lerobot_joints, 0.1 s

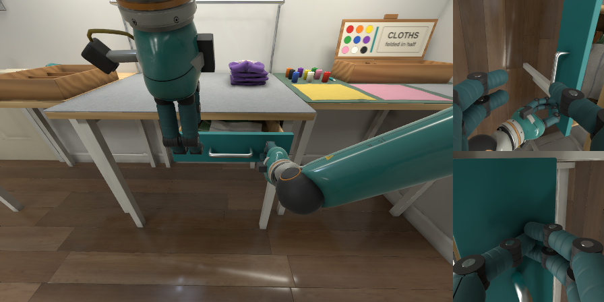R joints 73 38 -98 92 -18 -75 -59, 581 -120 687, 92 -2 -38, -38 1 -92, 0, tips 0 -2 143, 12 4 146, -12 2 146. L joints 96 46 -78 128 -121 91 103, 423 54 855, 38 -1 -92, 92 -1 38, 40, tips 0 29 146, 12 -28 146, -12 -28 147. Torso joints 426. Base. Head 0 35. Camera 190 0 977, 82 0 -57, 0 -100 0
{"right_j1.pos": 73.0, "right_j2.pos": 38.0, "right_j3.pos": -98.4, "right_j4.pos": 92.0, "right_j5.pos": -18.3, "right_j6.pos": -74.7, "right_j7.pos": -58.9, "right_grip.pos": 0, "right_thumb_x.pos": 0.0, "right_thumb_y.pos": -2.3, "right_thumb_z.pos": 142.9, "right_index_x.pos": 11.5, "right_index_y.pos": 4.2, "right_index_z.pos": 145.6, "right_middle_x.pos": -11.5, "right_middle_y.pos": 2.2, "right_middle_z.pos": 145.8, "left_j1.pos": 96.5, "left_j2.pos": 46.3, "left_j3.pos": -77.9, "left_j4.pos": 128.0, "left_j5.pos": -121.4, "left_j6.pos": 90.5, "left_j7.pos": 102.8, "left_grip.pos": 32, "left_thumb_x.pos": 0.0, "left_thumb_y.pos": 29.5, "left_thumb_z.pos": 145.8, "left_index_x.pos": 11.5, "left_index_y.pos": -28.2, "left_index_z.pos": 146.5, "left_middle_x.pos": -11.5, "left_middle_y.pos": -28.0, "left_middle_z.pos": 146.6, "t1.pos": 426.3, "forward.pos": 0.0, "left.pos": 0.0, "turn_left.pos": 0.0, "pan.pos": 0.0, "tilt.pos": 35.1}

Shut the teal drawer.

{"right_j1.pos": 73.5, "right_j2.pos": 35.9, "right_j3.pos": -99.2, "right_j4.pos": 85.9, "right_j5.pos": -20.7, "right_j6.pos": -72.6, "right_j7.pos": -56.2, "right_grip.pos": 0, "right_thumb_x.pos": 0.0, "right_thumb_y.pos": 2.7, "right_thumb_z.pos": 140.9, "right_index_x.pos": 11.5, "right_index_y.pos": -0.7, "right_index_z.pos": 143.6, "right_middle_x.pos": -11.5, "right_middle_y.pos": -3.8, "right_middle_z.pos": 142.8, "left_j1.pos": 96.4, "left_j2.pos": 46.4, "left_j3.pos": -77.9, "left_j4.pos": 128.0, "left_j5.pos": -121.4, "left_j6.pos": 90.5, "left_j7.pos": 102.7, "left_grip.pos": 32, "left_thumb_x.pos": 0.0, "left_thumb_y.pos": 29.2, "left_thumb_z.pos": 145.8, "left_index_x.pos": 11.5, "left_index_y.pos": -28.9, "left_index_z.pos": 146.2, "left_middle_x.pos": -11.5, "left_middle_y.pos": -28.1, "left_middle_z.pos": 146.7, "t1.pos": 426.3, "forward.pos": 0.0, "left.pos": 0.0, "turn_left.pos": 0.0, "pan.pos": 0.0, "tilt.pos": 35.0}
